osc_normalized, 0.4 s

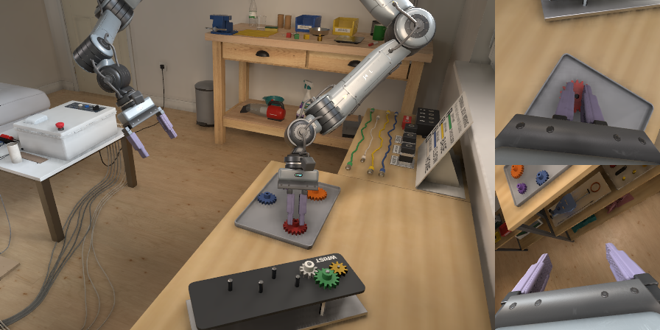R 411 15 126, -21 50 -84, 97 1 -24, 94. L 339 438 32, 42 31 -85, 58 -81 -1, 17. Base. Camera 980 816 573, -68 -56 -47, -65 76 2

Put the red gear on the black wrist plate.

[0.000, 0.000, 0.000, 0.000, 0.000, 0.000, -1.00, 0.000, -0.002, 0.151, 0.000, 0.000, 0.000, 1.00, 0.000, 0.000, 0.000]
